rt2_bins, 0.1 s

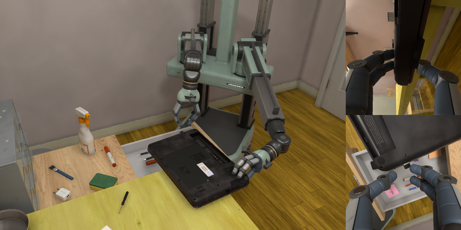R 722 107 301, 22 0 -98, 61 -78 14, 21, tips 0 -20 145, 12 19 147, -12 19 147. L 879 384 256, 91 -40 -12, -11 4 -99, 24, tips 0 21 145, 12 -20 145, -12 -21 146. Camera 1652 529 1000, -74 -38 -55, -46 89 1

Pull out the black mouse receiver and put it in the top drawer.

0 128 127 127 129 130 126 211 128 128 128 128 128 128 128 128 128 128 128 128 128 128 128 236 128 128 128 128 128 128 128 128 128
